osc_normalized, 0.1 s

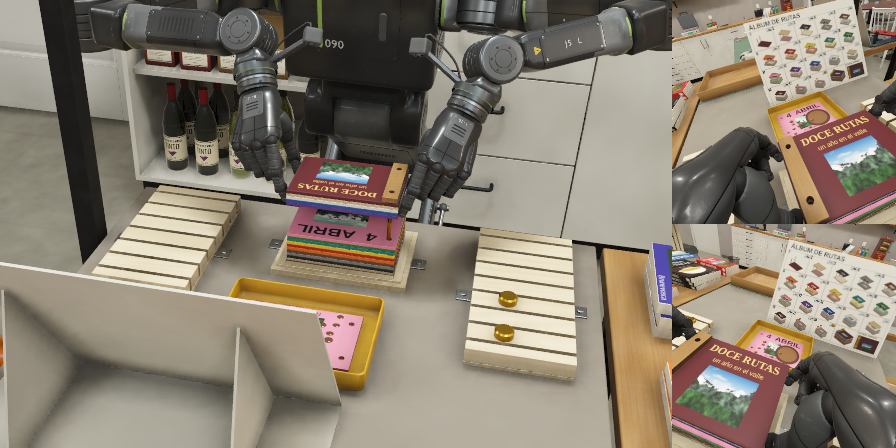R 506 -3 913, -1 42 -91, 100 2 0, 41, tips 10 9 124, 13 86 125, 6 43 72, -10 40 64, -21 39 58. L 502 167 913, 1 -42 -91, -100 -3 0, 41, tips 11 -9 124, 12 -86 125, 6 -44 72, -10 -40 64, -21 -39 58. Camera 1547 304 1531, -82 -19 -54, -24 97 2

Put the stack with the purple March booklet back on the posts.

[-0.001, 0.002, -0.008, 0.000, 0.000, 0.000, 0.15, 0.000, 0.000, 0.000, 0.000, 0.000, 0.000, 0.000, 0.000, 0.000, 0.000, 0.000, 0.000, 0.000, 0.000, 0.000, 0.000, 0.002, -0.008, 0.000, 0.000, 0.000, 0.17, 0.000, 0.000, 0.000, 0.000, 0.000, 0.000, 0.000, 0.000, 0.000, 0.000, 0.000, 0.000, 0.000, 0.000, 0.000]
